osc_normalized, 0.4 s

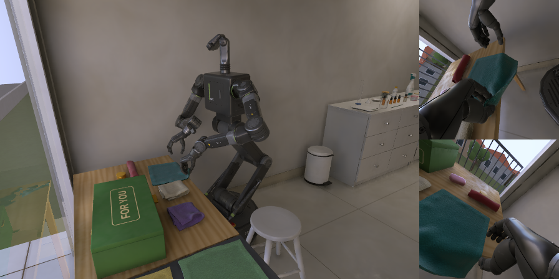R 349 -53 789, 9 -3 -100, 92 -39 10, 49, tips 15 15 125, 21 79 125, 4 79 125, -13 80 122, -28 82 109. L 374 144 741, 0 0 -100, -43 90 0, 0, tips 17 -44 123, 22 -58 126, 4 -53 124, -13 -51 122, -27 -53 110. Base. Camera 1001 1274 1419, -53 -77 -35, -82 57 -1

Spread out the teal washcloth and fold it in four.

[0.020, -0.037, 0.089, -0.017, -0.045, 0.005, -0.03, 0.000, 0.000, 0.000, 0.000, 0.000, 0.000, 0.000, 0.000, 0.000, 0.000, 0.000, 0.000, 0.000, 0.000, 0.000, 0.000, 0.000, 0.000, 0.000, 0.000, 0.000, 1.00, 0.000, 0.000, 0.000, 0.000, 0.000, 0.000, 0.000, 0.000, 0.000, 0.000, 0.000, 0.000, 0.000, 0.000, 0.000, 0.000, 0.000, 0.000]
